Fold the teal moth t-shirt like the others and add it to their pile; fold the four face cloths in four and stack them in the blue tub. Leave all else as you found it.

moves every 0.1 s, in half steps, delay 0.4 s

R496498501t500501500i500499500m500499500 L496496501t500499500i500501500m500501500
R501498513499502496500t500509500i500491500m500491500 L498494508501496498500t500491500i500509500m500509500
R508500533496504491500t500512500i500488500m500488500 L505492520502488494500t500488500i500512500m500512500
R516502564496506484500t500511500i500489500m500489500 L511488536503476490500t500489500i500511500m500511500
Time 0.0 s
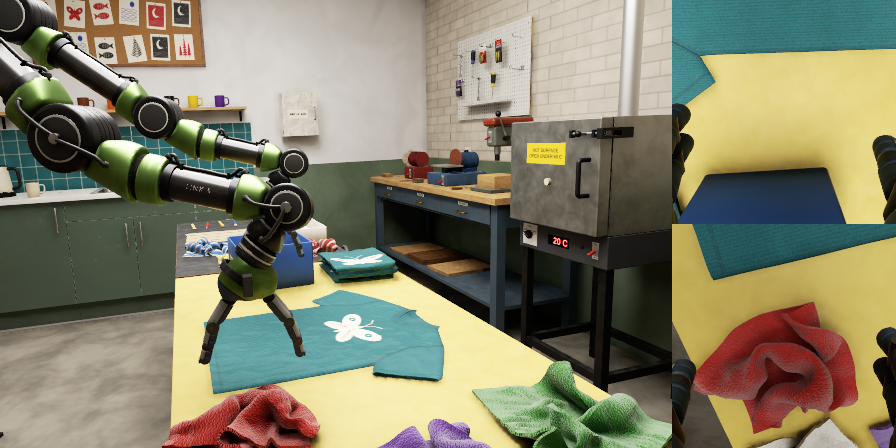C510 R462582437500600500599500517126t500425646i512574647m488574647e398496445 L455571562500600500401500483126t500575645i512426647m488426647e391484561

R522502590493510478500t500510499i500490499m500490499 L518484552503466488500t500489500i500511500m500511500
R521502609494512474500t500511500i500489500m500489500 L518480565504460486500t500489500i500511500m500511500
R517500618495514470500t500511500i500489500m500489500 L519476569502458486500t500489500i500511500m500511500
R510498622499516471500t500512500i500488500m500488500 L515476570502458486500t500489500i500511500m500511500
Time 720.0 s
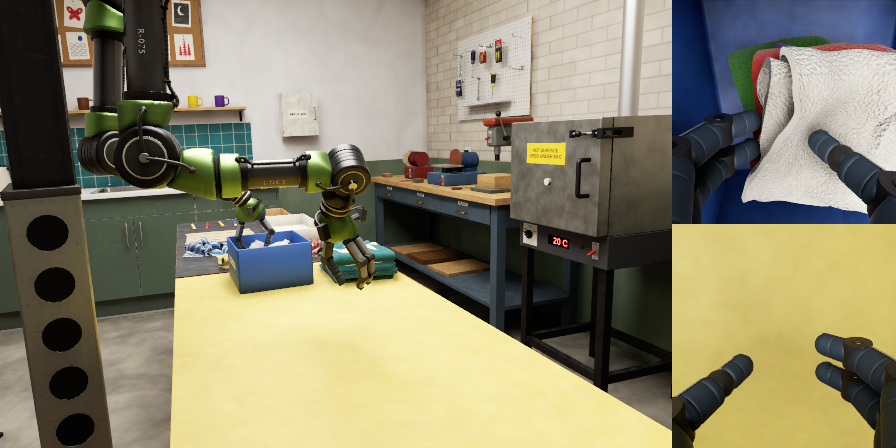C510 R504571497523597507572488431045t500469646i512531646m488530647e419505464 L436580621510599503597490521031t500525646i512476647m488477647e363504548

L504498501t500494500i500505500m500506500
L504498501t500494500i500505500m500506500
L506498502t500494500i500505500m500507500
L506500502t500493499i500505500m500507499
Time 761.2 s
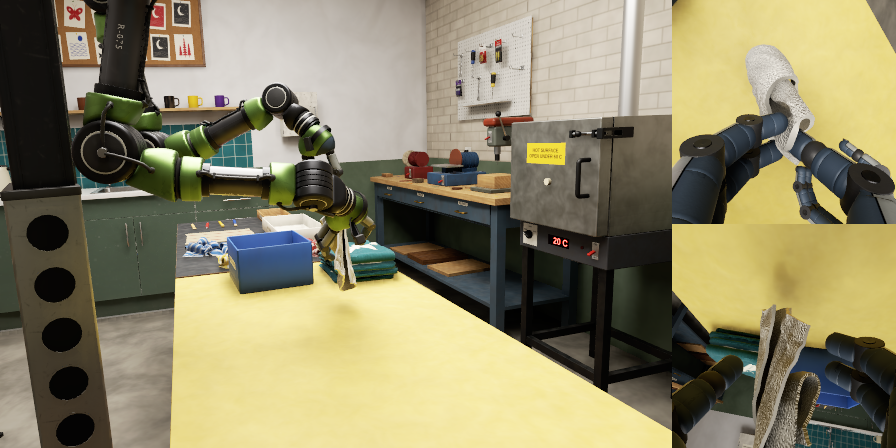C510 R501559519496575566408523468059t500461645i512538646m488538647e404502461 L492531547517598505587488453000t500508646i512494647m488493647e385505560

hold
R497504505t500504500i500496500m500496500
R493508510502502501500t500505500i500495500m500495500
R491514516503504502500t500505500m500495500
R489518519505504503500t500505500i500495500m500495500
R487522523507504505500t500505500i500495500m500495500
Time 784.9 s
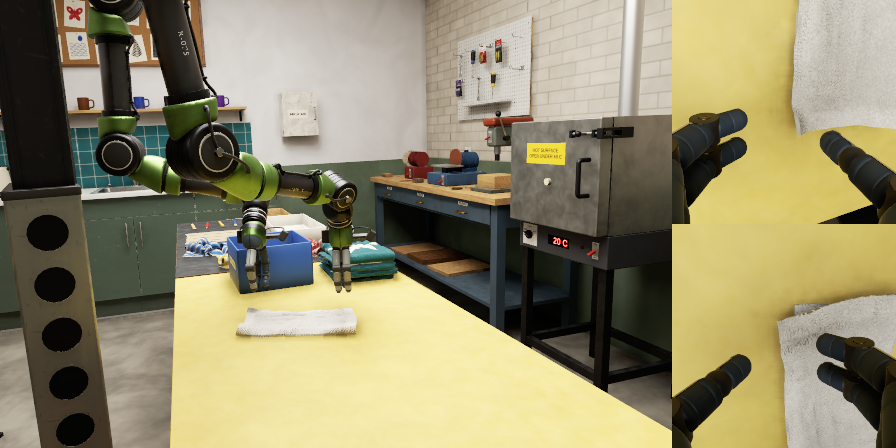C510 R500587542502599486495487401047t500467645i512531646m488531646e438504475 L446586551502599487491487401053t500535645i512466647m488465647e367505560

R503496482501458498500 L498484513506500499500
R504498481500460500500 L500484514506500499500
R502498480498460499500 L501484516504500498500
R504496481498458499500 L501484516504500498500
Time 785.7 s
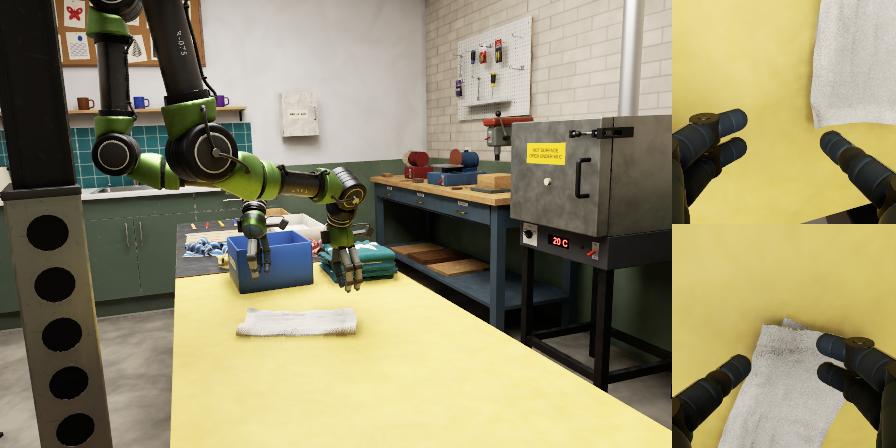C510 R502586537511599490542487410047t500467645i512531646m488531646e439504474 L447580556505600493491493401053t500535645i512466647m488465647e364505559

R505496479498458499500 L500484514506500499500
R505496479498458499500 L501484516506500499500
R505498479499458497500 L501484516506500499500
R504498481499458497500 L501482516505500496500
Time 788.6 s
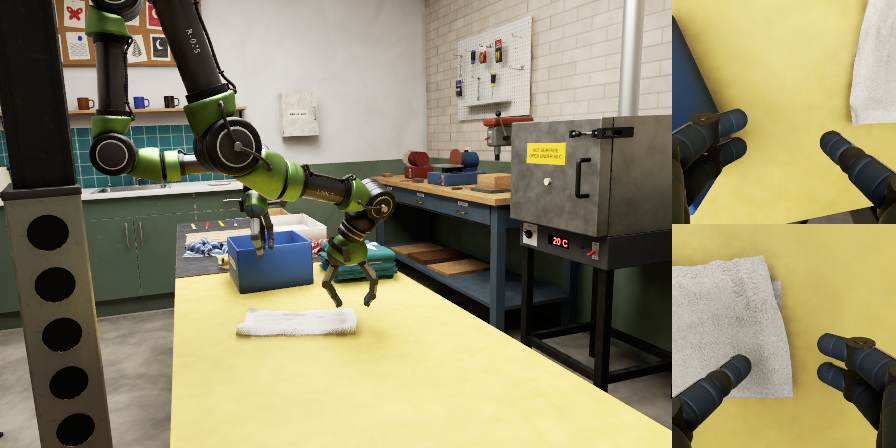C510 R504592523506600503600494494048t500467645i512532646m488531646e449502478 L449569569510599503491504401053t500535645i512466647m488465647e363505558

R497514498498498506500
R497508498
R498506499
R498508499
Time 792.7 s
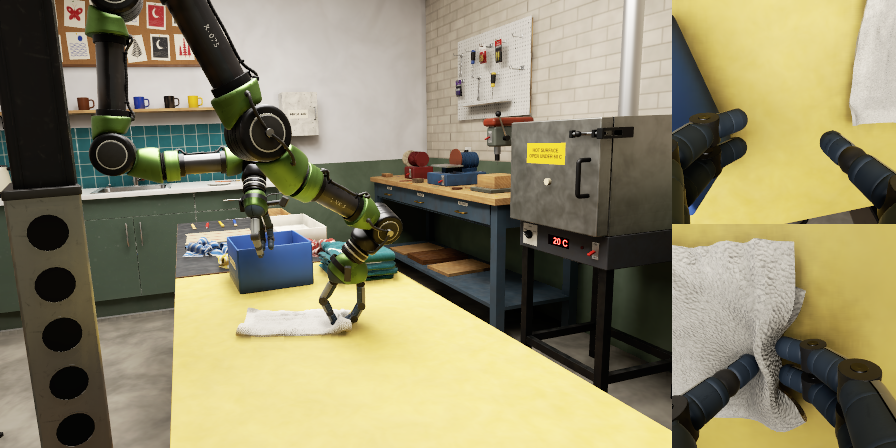C510 R500602522493600501600507498012t500474645i512502647m488502647e462497486 L449569569510599503491504401053t500535645i512466647m488465647e363505558

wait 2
R500500500
R500496500
R498492499
R498490499501500498500
R497486498502500494500
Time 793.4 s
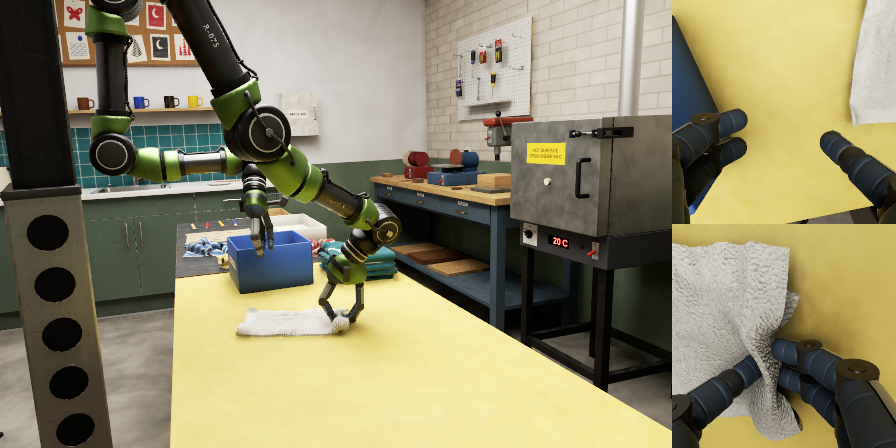C510 R499602522492600501600508498005t500478644i512499645m488500646e462497486 L449569569510599503491504401053t500535645i512466647m488465647e363505558

R494478498502500490500
R488468499504500483500t500523491
R484458499505500479500
R478456500505500479500
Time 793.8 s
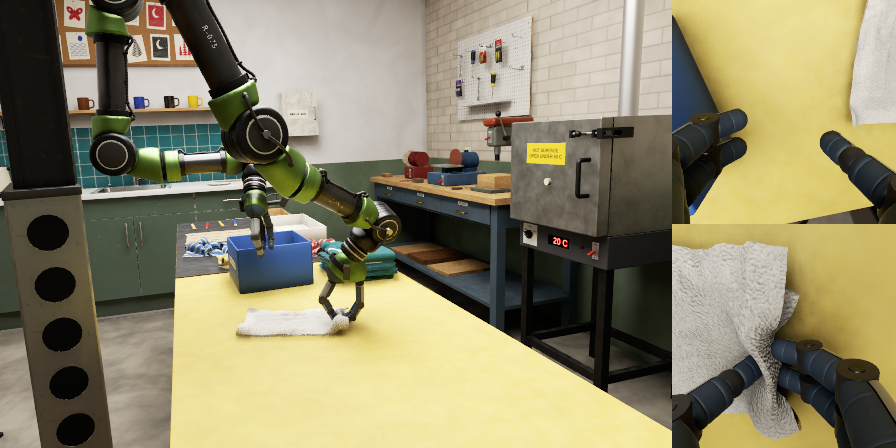C510 R500601522493600501600507498005t500478644i512499645m488500646e460498485 L449569569510599503491504401053t500535645i512466647m488465647e363505558

R473456501506502480500
R469460503504502483500
R464462502503504485500
R464462502502504487500m500481489
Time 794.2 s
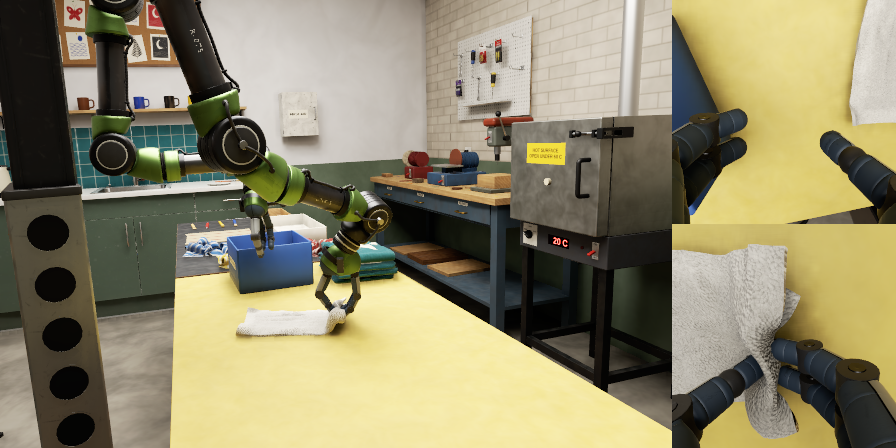C510 R498595522504600503600496498005t500478644i512499645m488501646e447503478 L449569569510599503491504401053t500535645i512466647m488465647e363505558

R464464502504504488500i500483490
R467466502504502488500
R470470501504502488500
R476476500
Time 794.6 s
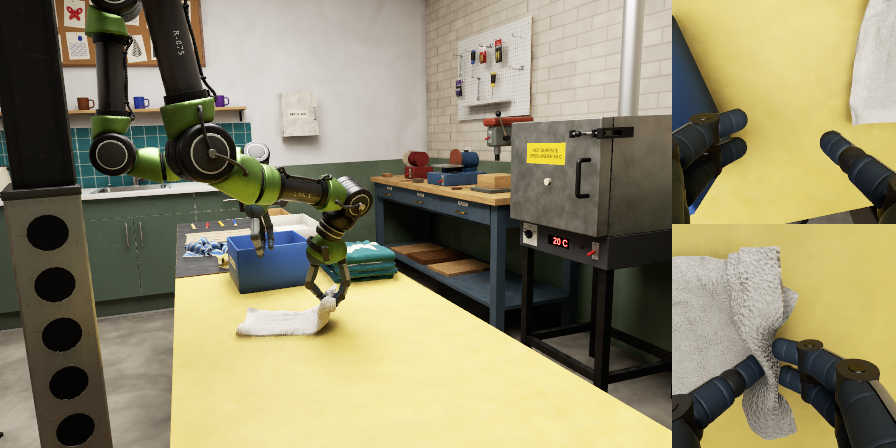C510 R493589523512599505599488496005t500479644i512500645m488501646e438505473 L449569569510599503491504401053t500535645i512466647m488465647e363505558

R483482500502502494500
R489490502
R494496501
hold
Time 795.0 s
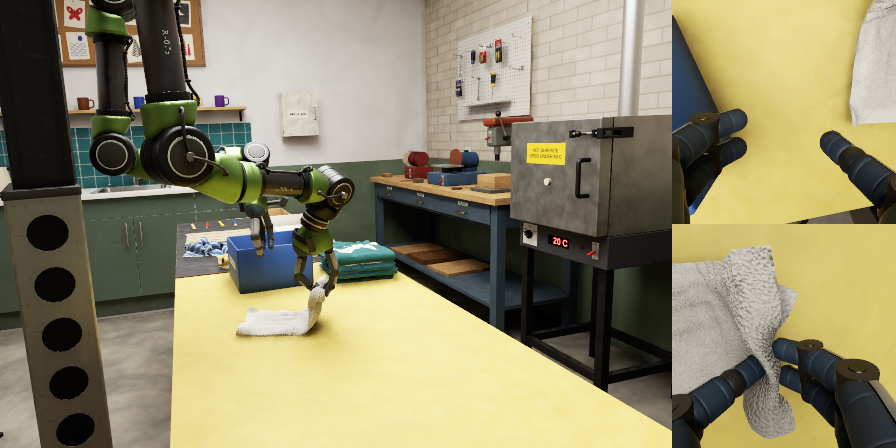C510 R488584523519598506598481494005t500479643i512500645m488501646e430505467 L449569569510599503491504401053t500535645i512466647m488465647e363505558

hold
R488498499
R478496500499500497500
R467496502
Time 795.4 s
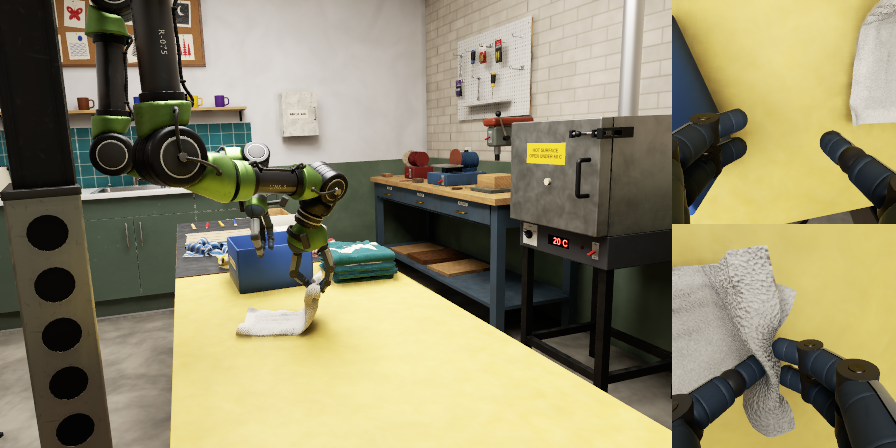C510 R487582524521597507598479493005t500479643i512500645m488501646e427505465 L449569569510599503491504401053t500535645i512466647m488465647e363505558

R457496502499502494500
R453494504
R449496504501502496500
R451496505501502496500
R450500502501502496500
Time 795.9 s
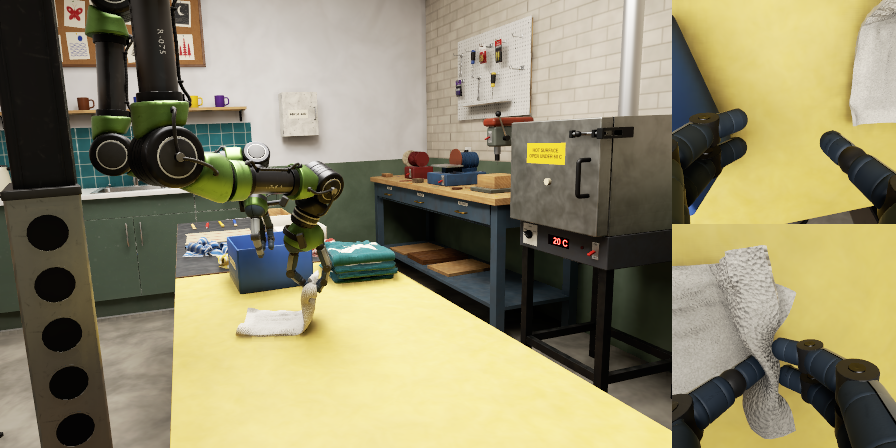C510 R483582524522597506597478493004t500479643i512500645m488501646e425505462 L449569569510599503491504401053t500535645i512466647m488465647e363505558

R452504503499502494500
R452512503498502496500
R455518505498502496500
R456522504498502496500
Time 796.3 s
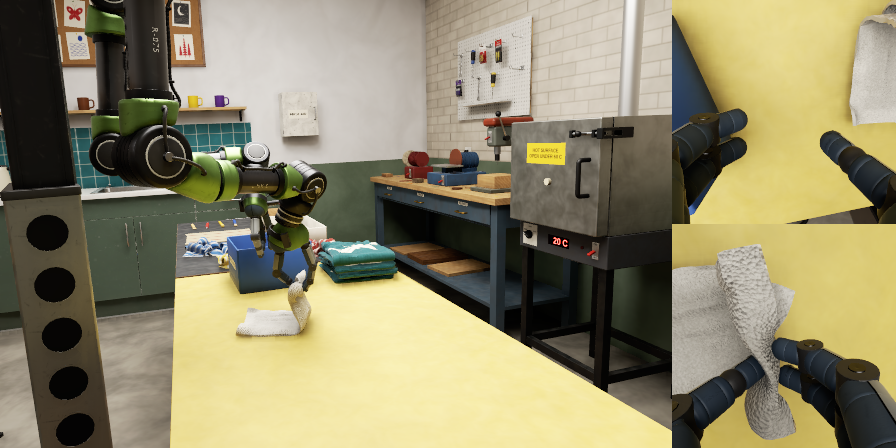C510 R475581525525597506597475492004t500479643i512500645m488501646e421505457 L449569569510599503491504401053t500535645i512466647m488465647e363505558

R457526502498504496500
R459526503496504495500
R462530503496504495500
R464532502496502492500
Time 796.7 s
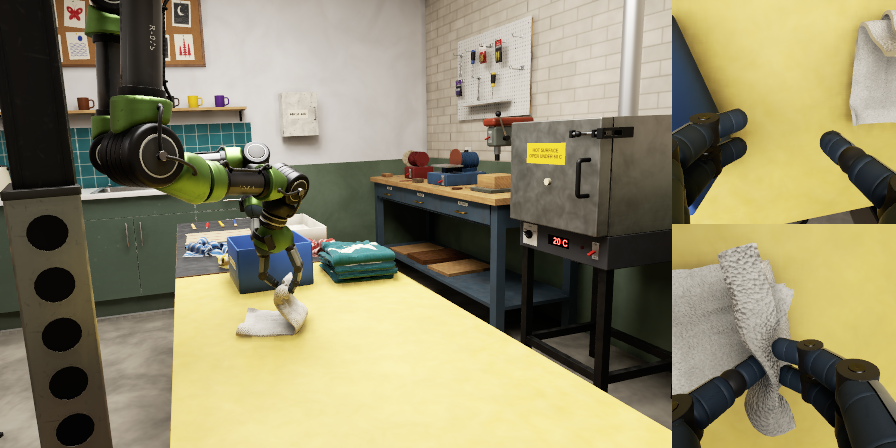C510 R468583525527596504596473491004t500479643i512500645m488501647e420504454 L449569569510599503491504401053t500535645i512466647m488465647e363505558

R467536502497502491500
R469538503498502489500
R472536502498502489500
R474532502498502489500
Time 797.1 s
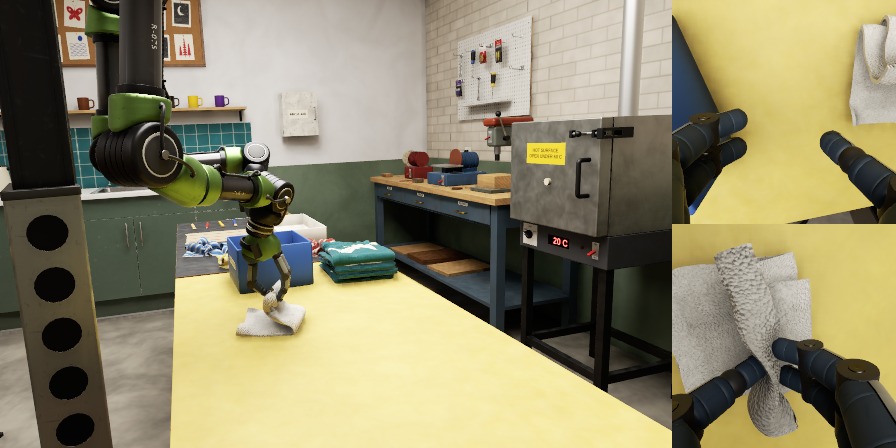C510 R461588526531595501595470489004t500480643i512500645m488502647e421504451 L449569569510599503491504401053t500535645i512466647m488465647e363505558

R480524501498502492500
R487518501497502493500
R493510500
hold
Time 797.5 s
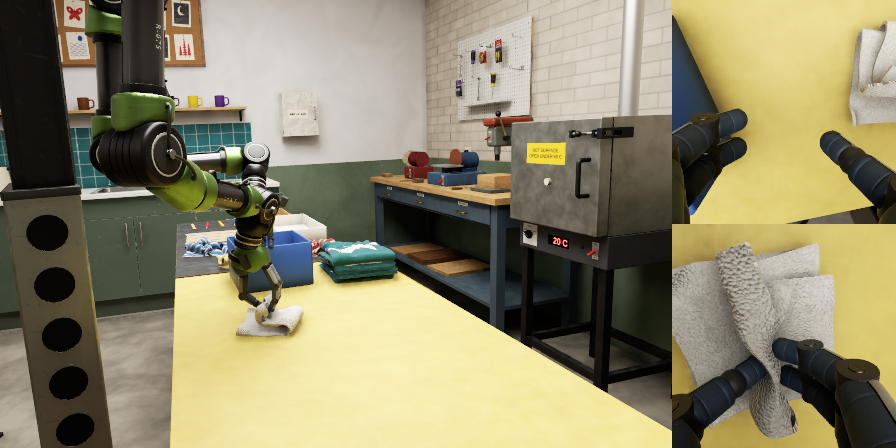C510 R457594526536593499593464489004t500480643i512500645m488502647e422504451 L449569569510599503491504401053t500535645i512466647m488465647e363505558

hold
hold
R496500499t500519493i500486492m500484490
R494500498t500507498i500504498m500502497
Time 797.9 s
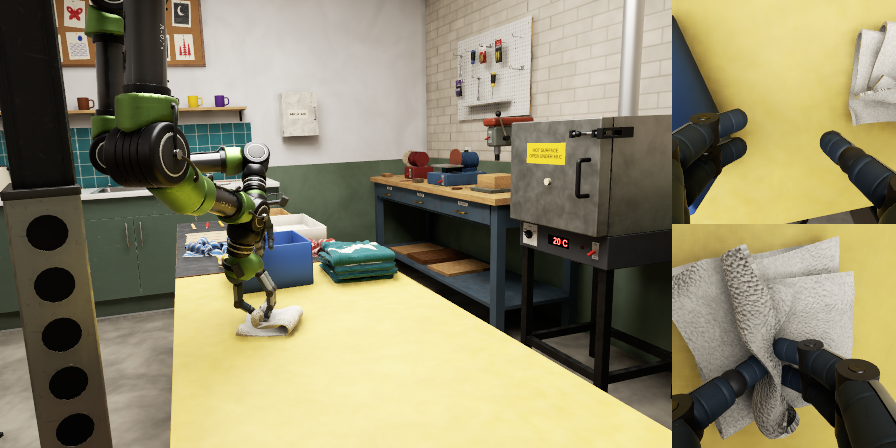C510 R454597527540592497591460488004t500480643i512500646m488502647e424504451 L449569569510599503491504401053t500535645i512466647m488465647e363505558

R491500499t500493502i500523501m500522500
R491500499t500488503i500529501m500527500
R490500500t500485503i500527501m500526500
R490498500t500491501i500516500m500515500
R490498500t500497500i500506500m500506500
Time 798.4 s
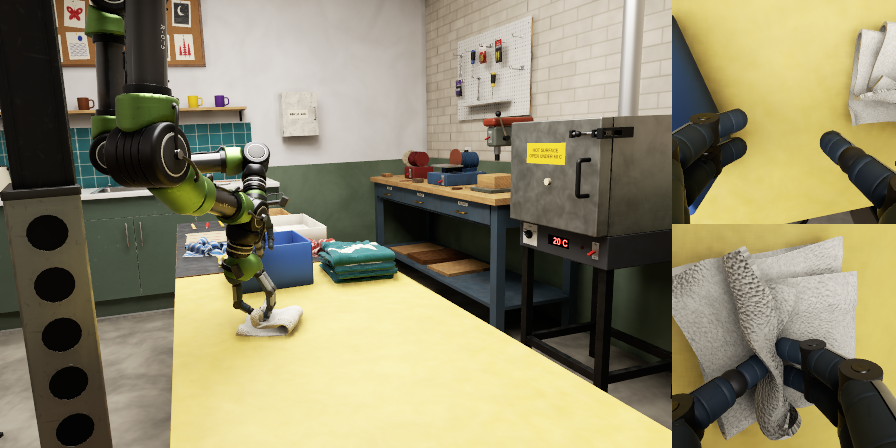C510 R454597527540592497591460489007t500481643i512504646m488505646e424504451 L449569569510599503491504401053t500535645i512466647m488465647e363505558

R491498499
R491500499i500499500
R491500499
R490500500
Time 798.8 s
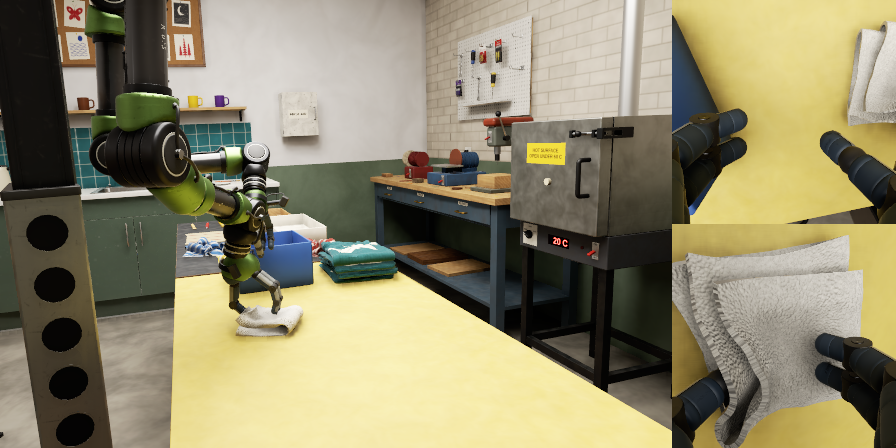C510 R452597527540592497591460489047t500468646i512532647m488531646e424504451 L449569569510599503491504401053t500535645i512466647m488465647e363505558

R490498500
R492498502
R493498500
hold
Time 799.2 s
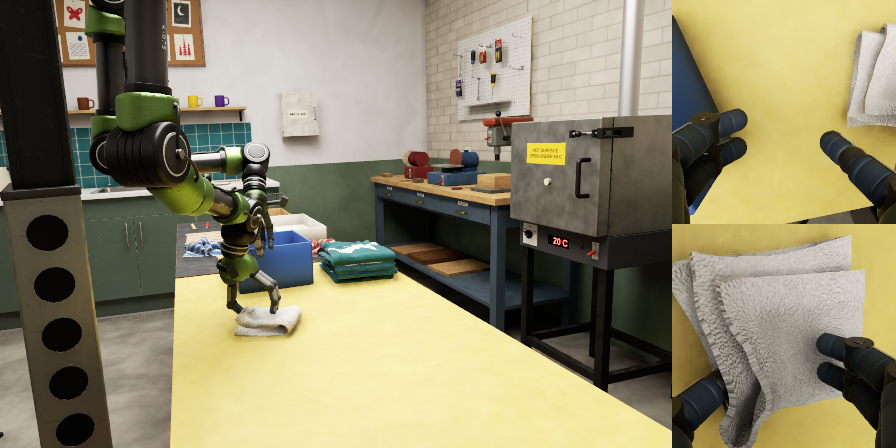C510 R451597527540592497591460489047t500468645i512531647m488531647e424504450 L449569569510599503491504401053t500535645i512466647m488465647e363505558

R496500499
hold
hold
hold
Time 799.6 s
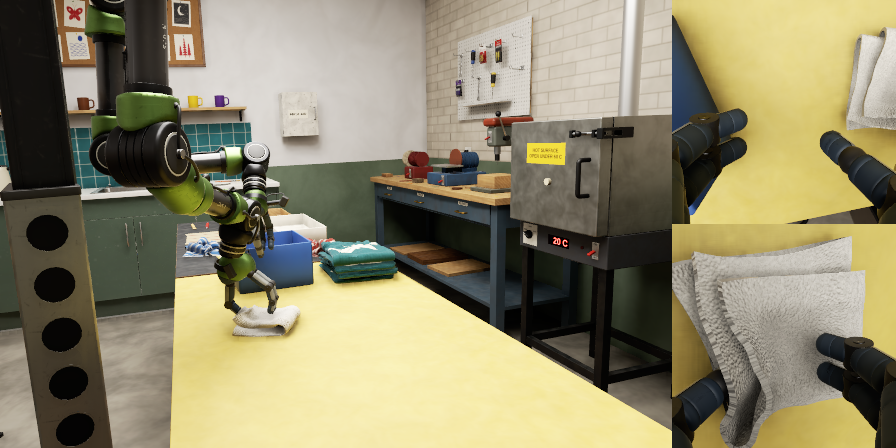C510 R450597527540592497591460489047t500468645i512531647m488531647e424504450 L449569569510599503491504401053t500535645i512466647m488465647e363505558

R488496499
R477496501
R470494501501500503500
R467494502
R467494502
R467494502
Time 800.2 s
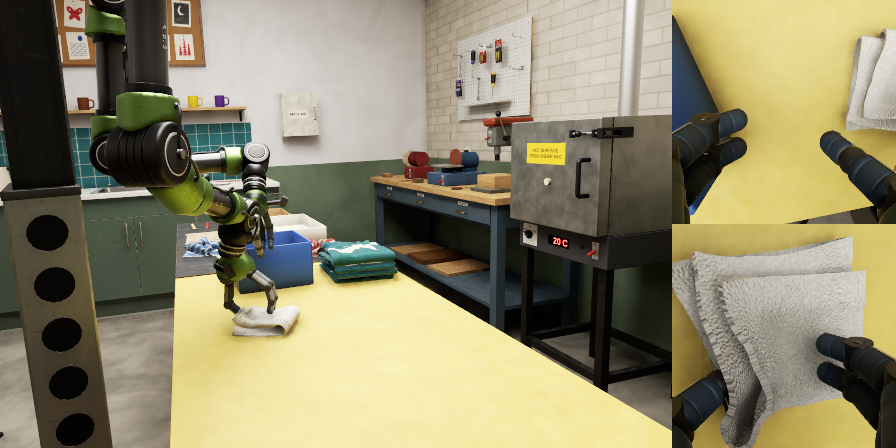C510 R449597527540592497591460489047t500468645i512531647m488531647e425504450 L449569569510599503491504401053t500535645i512466647m488465647e363505558

R467494502501500503500
R467494502501498506500
R467496502500498507500
R467496502
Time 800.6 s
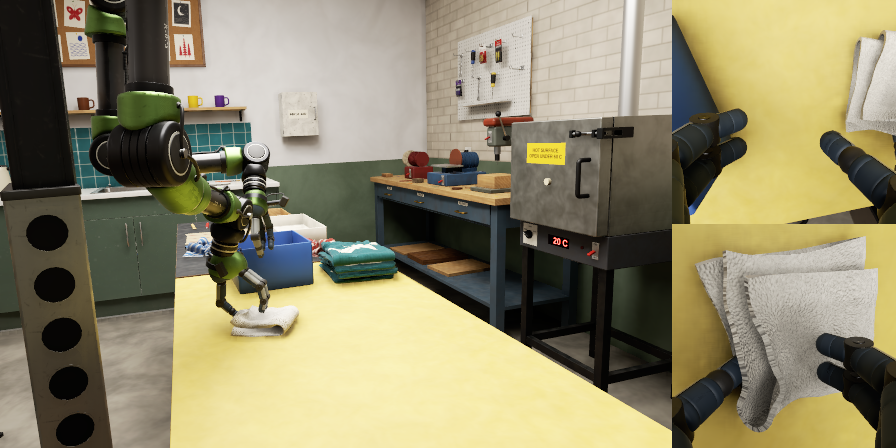C510 R444596527539592497591461488047t500468646i512531647m488531647e426504449 L449569569510599503491504401053t500535645i512466647m488465647e363505558

R469494503501500506500
R469492503501500506500
R477478501502500508500
R485462497502498508500
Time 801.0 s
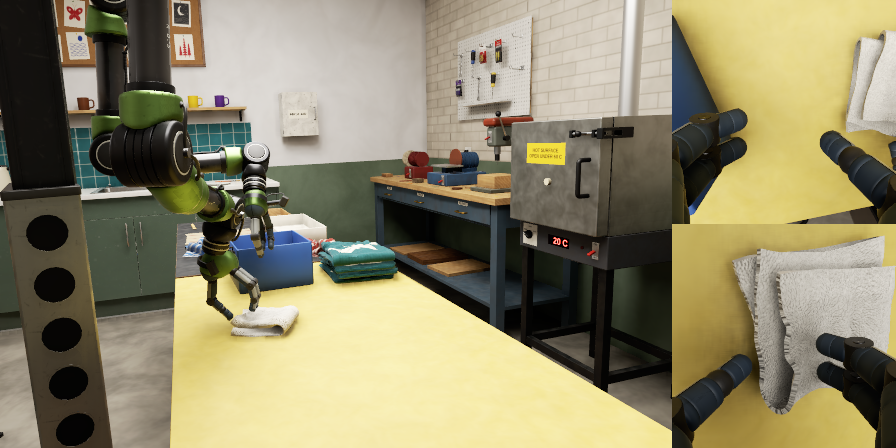C510 R438595528537593498592463489047t500468646i512531647m488531647e427504448 L449569569510599503491504401053t500535645i512466647m488465647e363505558

R495438494503498509500
R502424490503500509500
R522424479505506511500
R543434469506512509500
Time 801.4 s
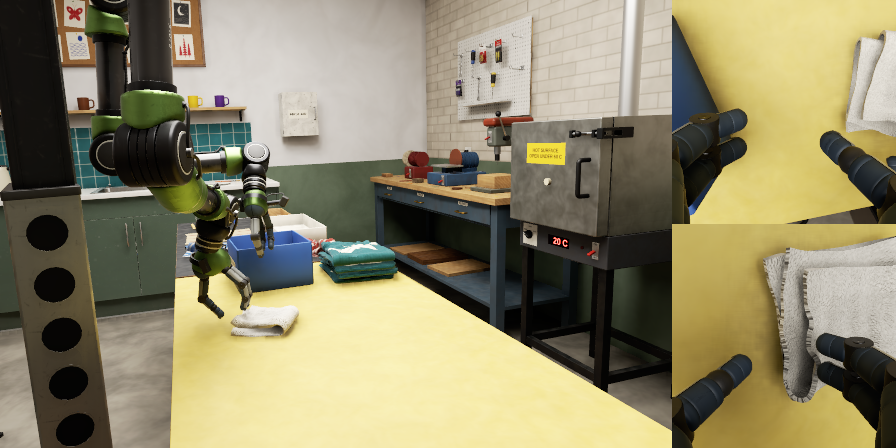C510 R434594528534594498593466489047t500468646i512531647m488531647e427504447 L449569569510599503491504401053t500535645i512466647m488465647e363505558

R562450460509518508500
R573460458508520506500
R577466456509522504500
R578470457508522503500
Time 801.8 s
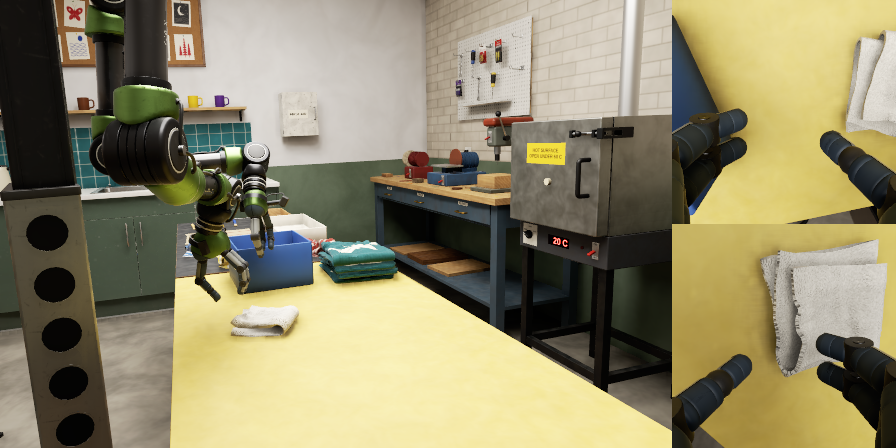C510 R434583527528596500595472488047t500468646i512531647m488531647e426502442 L449569569510599503491504401053t500535645i512466647m488465647e363505558

R578474454508520503500
R579478453508518503500
R579484453506520502500
R580488451507522500500
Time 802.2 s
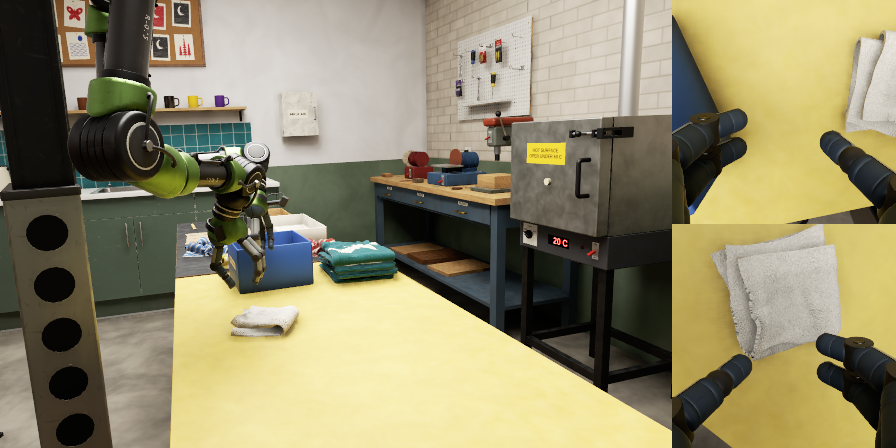C510 R447574519523597503594478475047t500468646i512531647m488531647e413500437 L449569568510599503491504401053t500535645i512466647m488465647e363505558

R580494451506524499500
R581496449506524499500
R581498449506524499500
R580498448506522499500
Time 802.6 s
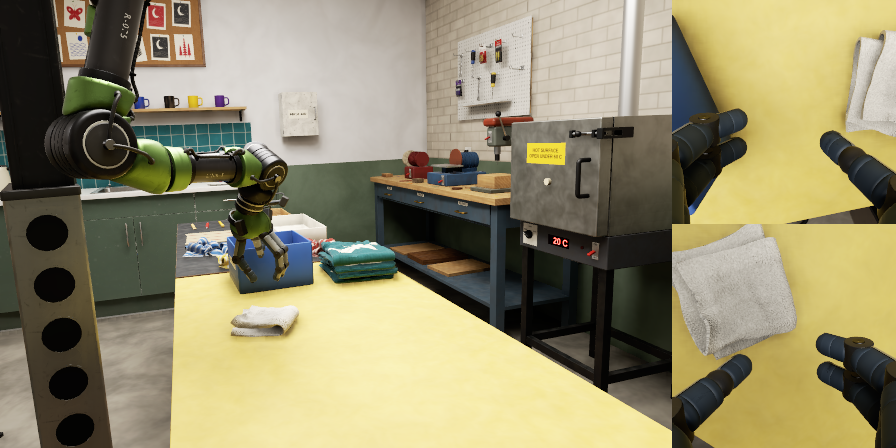C510 R459571512521598505592482465047t500468646i512531647m488531647e406499441 L449569568510599503491504401053t500535645i512466647m488465647e363505558

R580500448506522499500
R580500448504522501500
R580500448504522501500
R579498450504522501500
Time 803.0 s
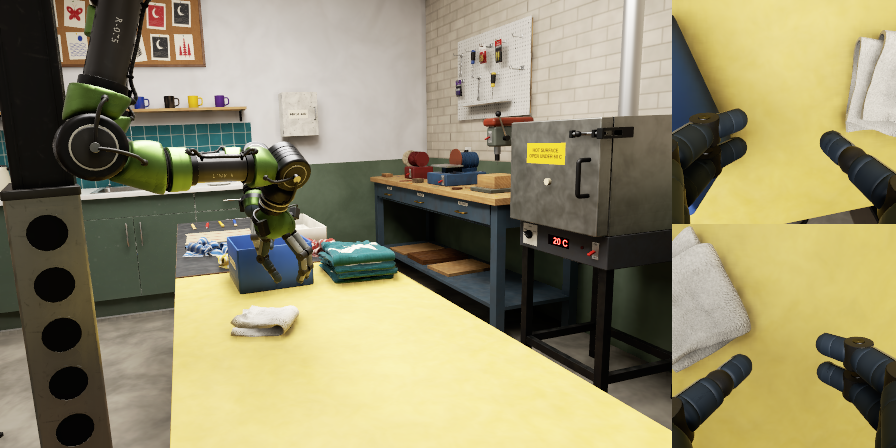C510 R473570504522597506586484452047t500468646i512531647m488531647e402500451 L449569569510599503491504401053t500535645i512466647m488465647e363505558

R579498450506522499500
R579498450506522499500
R572500452506520499500
R564500457504518501500
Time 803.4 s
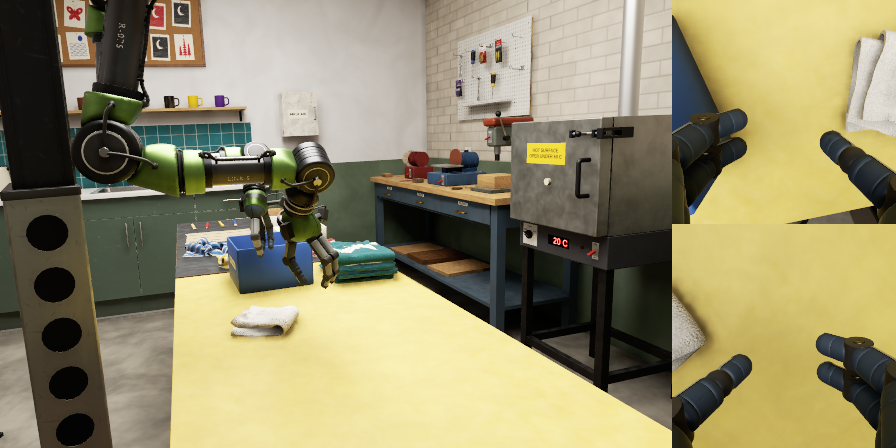C510 R488570494522597507578487439047t500468646i512531647m488531647e408503461 L449569569510599503491504401053t500535645i512466647m488465647e363505558

R550498466503514499500
R537498475503510499500
R520498485
hold
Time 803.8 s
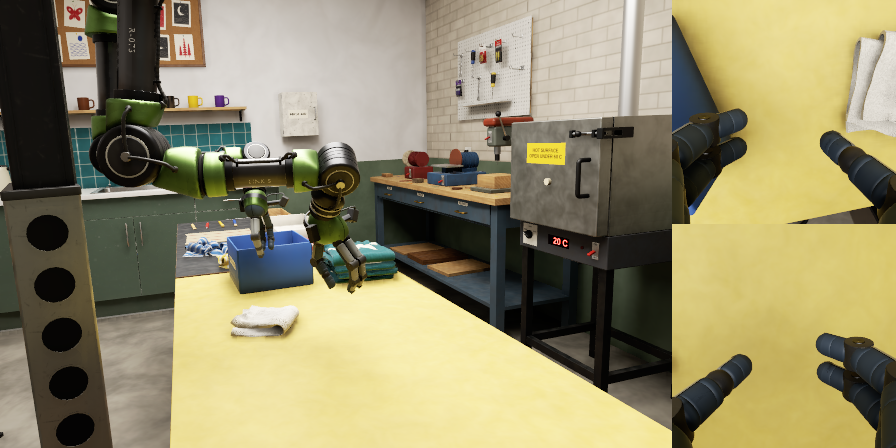C510 R500570487523597507571489430047t500468646i512531647m488531647e415504465 L449569569510599503491504401053t500535645i512466647m488465647e363505558

hold
hold
hold
hold
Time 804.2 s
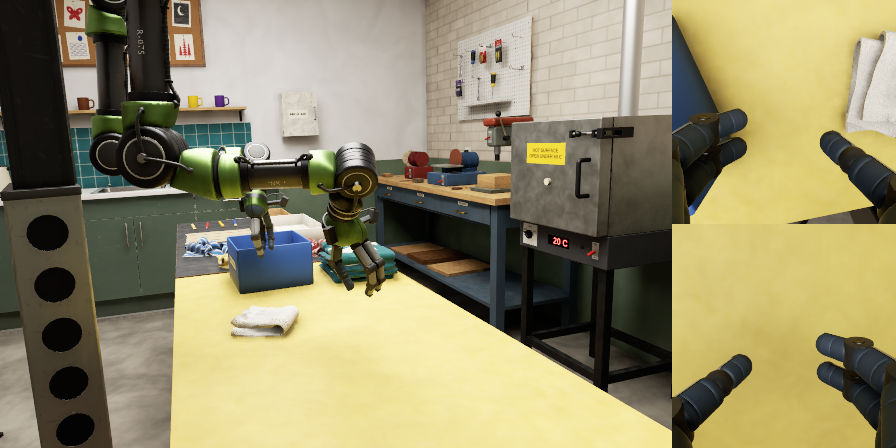C510 R508570482523597508566490426047t500468646i512531647m488531647e421505466 L449569568510599503491504401053t500535645i512466647m488465647e363505558

R497500501
hold
R496500502
hold
R497498501
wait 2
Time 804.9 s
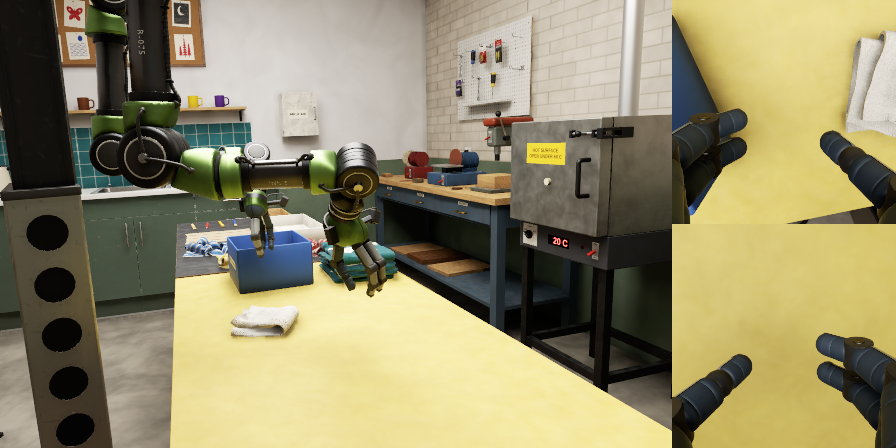C510 R508570482523597508566490425047t500468646i512531647m488531647e421505466 L449569568510599503491504401053t500535645i512466647m488465647e363505558

L499504487501500498500t500502500i500498500m500498500
L501508471
L501516450501498498500t500502500
L504520435503498499500
L504524425t500501500
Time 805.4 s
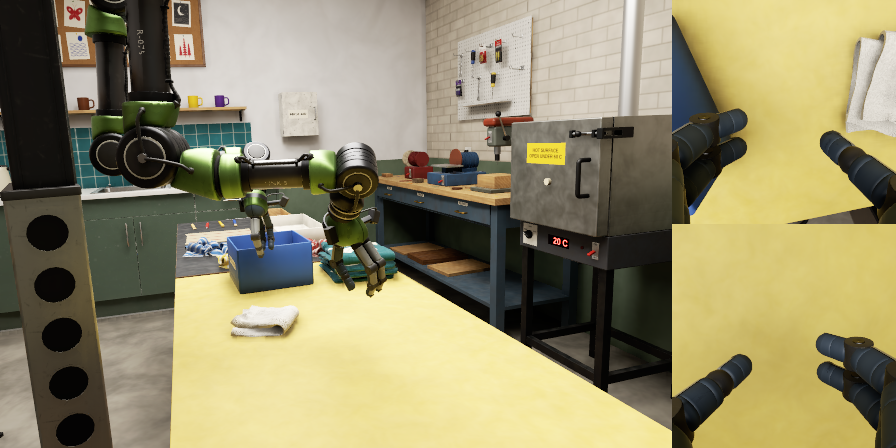C510 R508570482523597508566490425047t500468646i512531647m488531647e421505466 L449569569510599503491504401053t500535645i512466647m488465647e363505558

L505524423504498498500
L505524423
L505524423
L506524421501500498500
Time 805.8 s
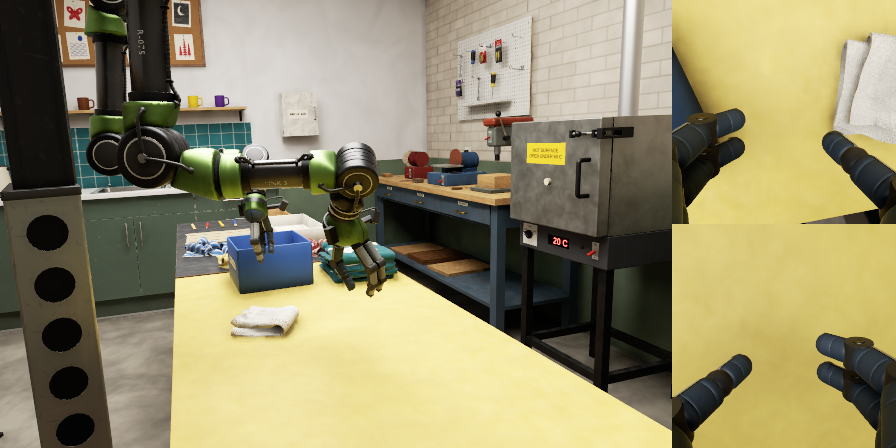C510 R508570482523597508566490425047t500468646i512531647m488531647e421505466 L450571562510599505492505400056t500537645i512464647m488464647e362505559

L506526421501498498500
L505526423502498497500
L504528425
L504530425504498498500
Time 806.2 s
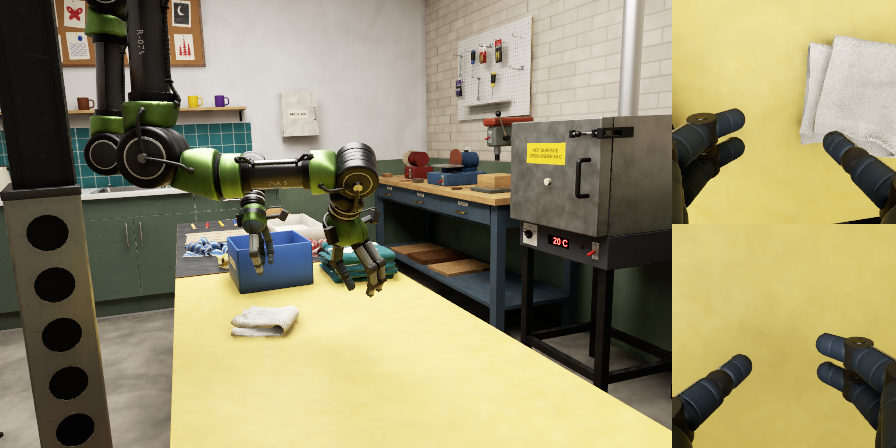C510 R508570482523597508566490425047t500468646i512531647m488531647e421505466 L451576549510599507493508401057t500537645i512464647m488464647e361505561

L504532427
L502540431504500498500
L500546437504500498500
L500548444507500497500
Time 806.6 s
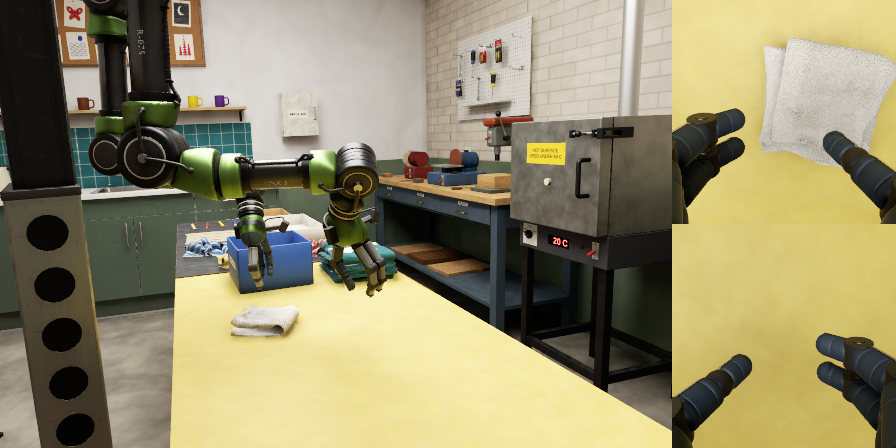C510 R508570482523597508566490425047t500468646i512531647m488531647e421505466 L452580536511599509494510401057t500537645i512464647m488464647e364505563

L497544452
L496536463504500498500
L497526473
L499514484501498498500
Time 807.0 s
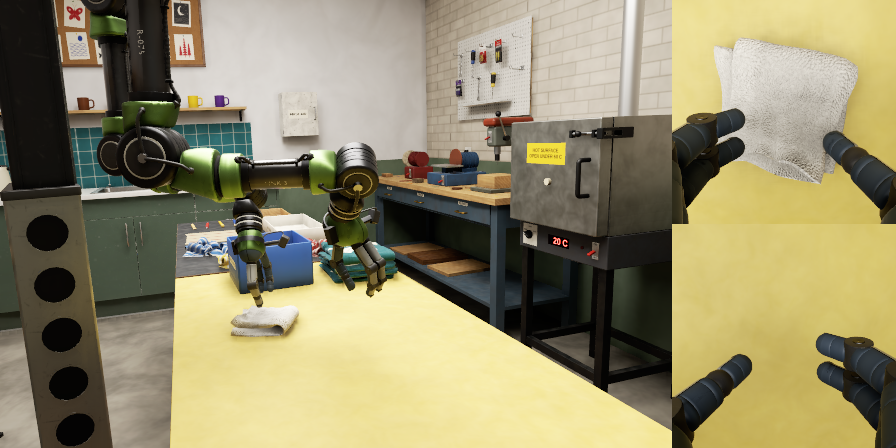C510 R508570482523597508566490425047t500468646i512531647m488531647e421505466 L453587524512599512494512401057t500537645i512464647m488464647e369505563

L497506493
hold
hold
hold
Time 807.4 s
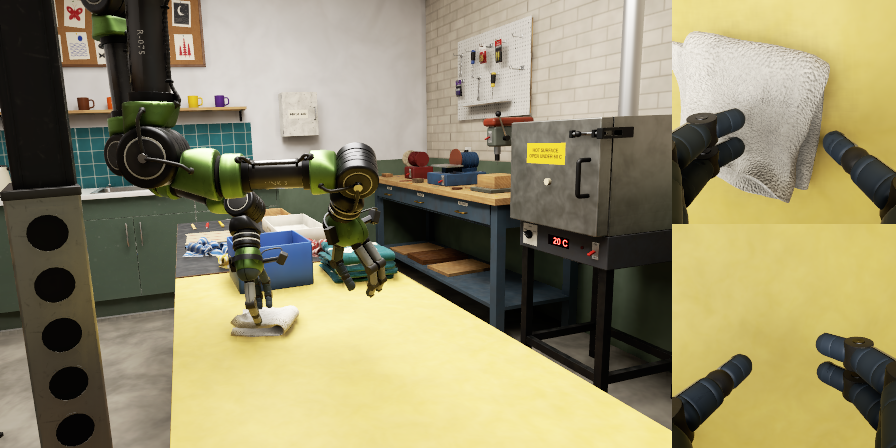C510 R508570482523597508566490425047t500468646i512531647m488531647e421505466 L453594516513598515495516401057t500537645i512464647m488464647e374505561

hold
hold
L499500502
hold
hold
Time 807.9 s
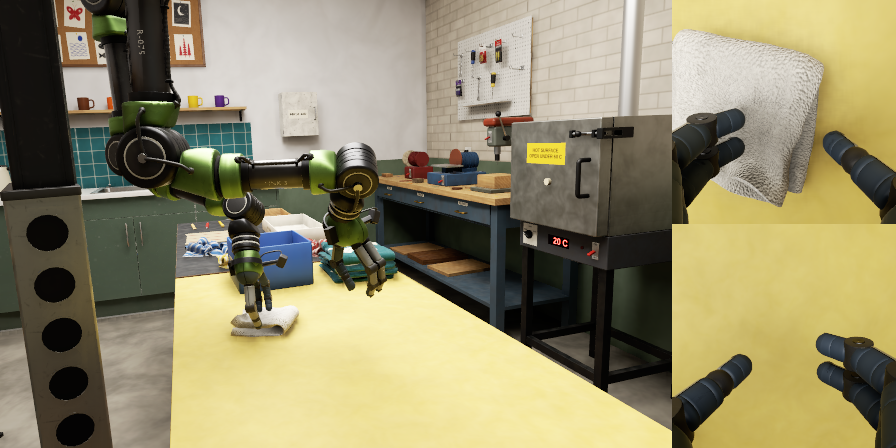C510 R508570482523597508566490425047t500468646i512531647m488531647e421505466 L453595516513598515495516401057t500537645i512464647m488464647e374505561

hold
L500506500
L500516500
L500522500
L500524500
L500518500
L500512500
L497510501
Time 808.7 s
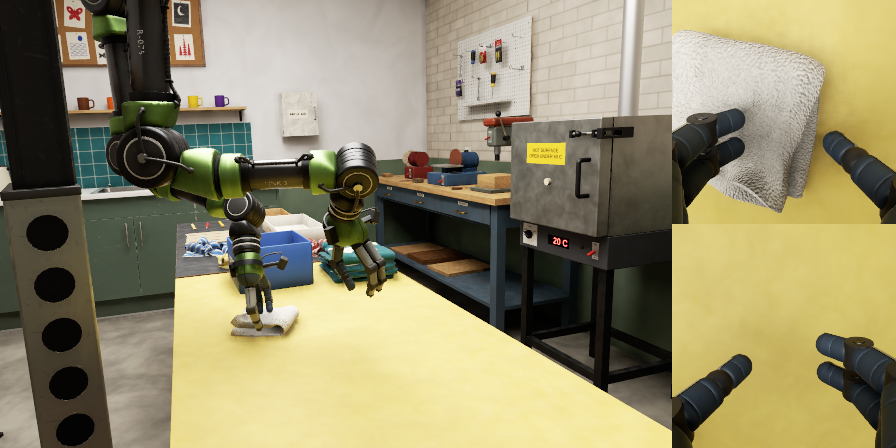C510 R508570482523597508566490425047t500468646i512531647m488531647e421505466 L453597516513598515496516401057t500537645i512464647m488464647e375505560

L497508501
L497510501
L497510501
L497510501
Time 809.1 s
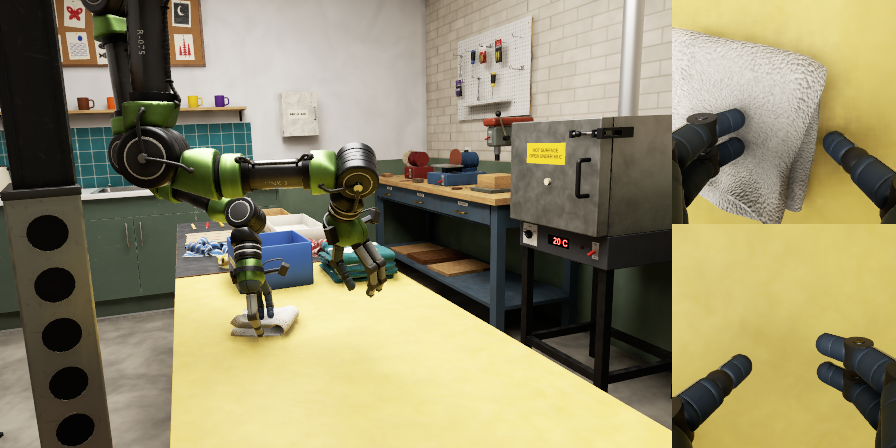C510 R508570482523597508566490425047t500468646i512531647m488531647e421505466 L454599516513598515496516401057t500537645i512464647m488464647e377505560

L497508501
L497508501
hold
L496508502
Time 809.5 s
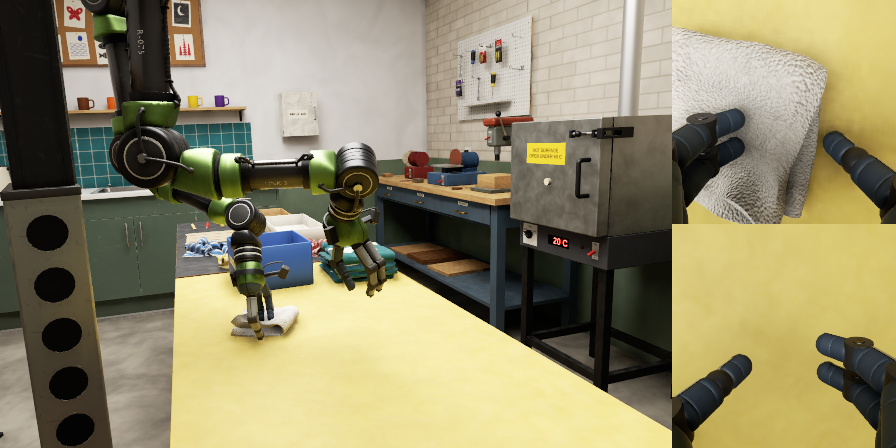C510 R508570482523597508566490425047t500468646i512531647m488531647e421505466 L454601516513598515495516401057t500537645i512464647m488464647e377505559

hold
Lt500502501
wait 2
Lt500496500i500505500m500505500
Lt500495500
hold
L498508503t500495500i500505500m500505500
Lt500495500i500505500
Li500505500m500500501
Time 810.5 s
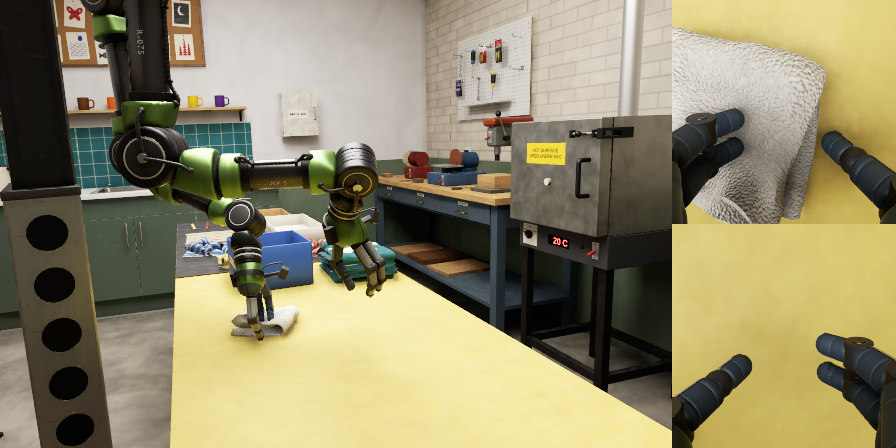C510 R508570482523597508566490425047t500468646i512531647m488531647e421505466 L454601516513598515495515401055t500536645i512464647m488463646e378505559

Lt500496500i500505500
Lt500496500i500505500
Lt500496500
Lt500496500i500506500
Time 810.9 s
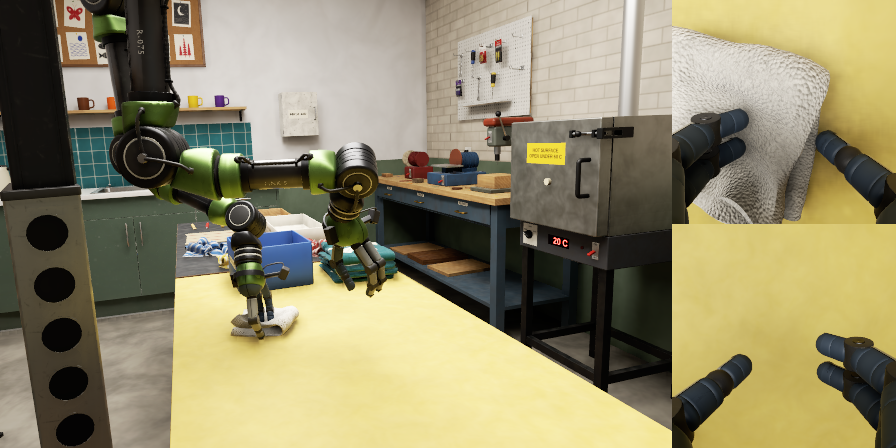C510 R508570482523597508566490425047t500468646i512531647m488531647e421505466 L454601516513598515496516401049t500531645i512467647m488465646e378505559

L496506502t500496500
Lt500496500m500499500
Lt500496500i500506499
Lt500496500i500506499m500499500
Lt500496500i500503499
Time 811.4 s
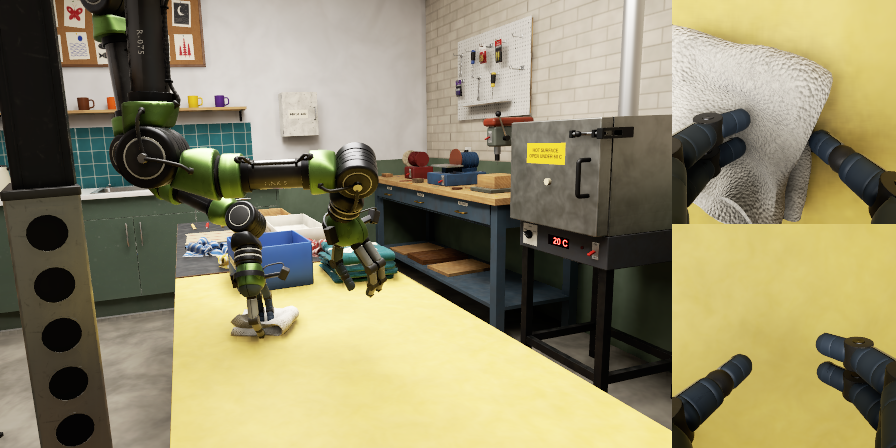C510 R508570482523597508566490425047t500468646i512531647m488531647e421505466 L454601516513598516496516401043t500527645i512468647m488465647e378505559

Lt500496500i500501499
Lt500496500
Lt500496500i500501500
Lt500495500i500500501
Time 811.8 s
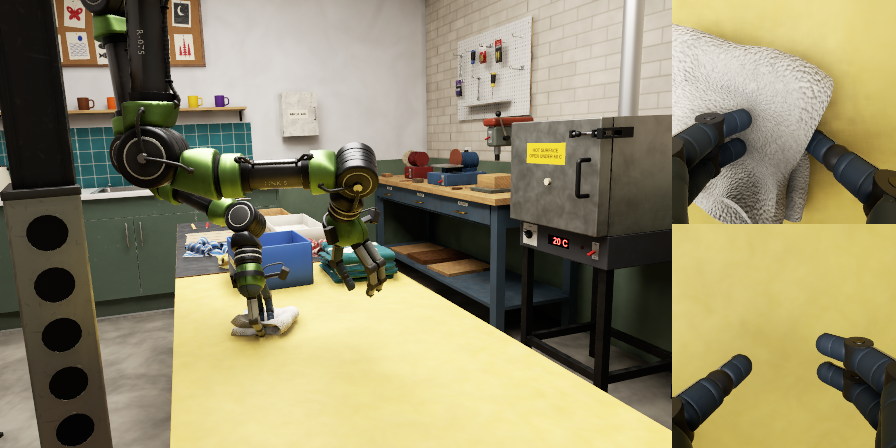C510 R508570482523597508566490425047t500468646i512531647m488531647e421505466 L454602516513598516496517401038t500522645i512469647m488465646e378505559

Lt500495500
Lt500495500
Lt500495500
Lt500495500i500501500
Lt500495500
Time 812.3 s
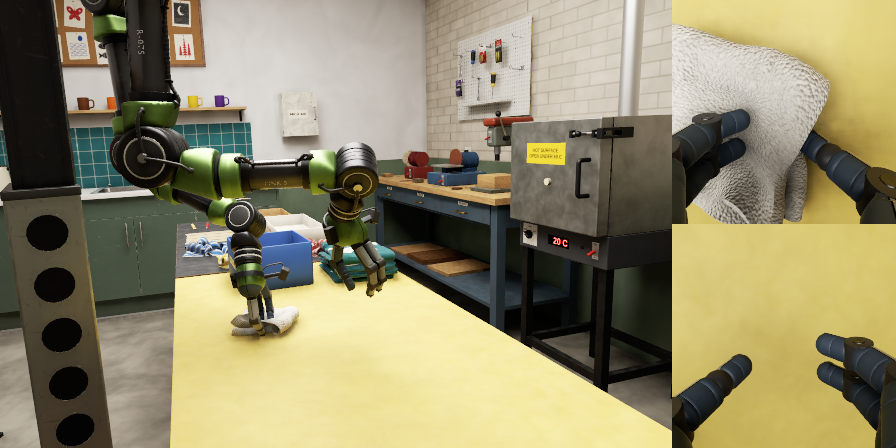C510 R508570482523597508566490425047t500468646i512531647m488531647e421505466 L454602516513598516496517401034t500517645i512467647m488465646e378505559

Lt500495500
Lt500494500
Lt500494500
Lt500494500
